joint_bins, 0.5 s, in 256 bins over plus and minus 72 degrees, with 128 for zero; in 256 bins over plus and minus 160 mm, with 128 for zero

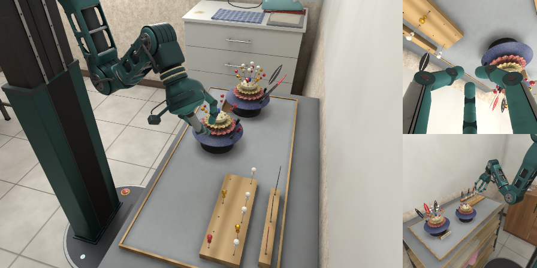R joints 19 7 127 -10 -97 -125, 459 -92 211, 34 30 -89, -37 91 16, 21, tips 0 -19 153, 16 9 152, -16 10 153. Torso joints 792. Base. Camera 638 -674 675, -24 74 -63, 95 30 -1

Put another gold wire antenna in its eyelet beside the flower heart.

138 150 87 122 153 111 37 128 128 128 128 128 128 128 128 128 128 128 128 128
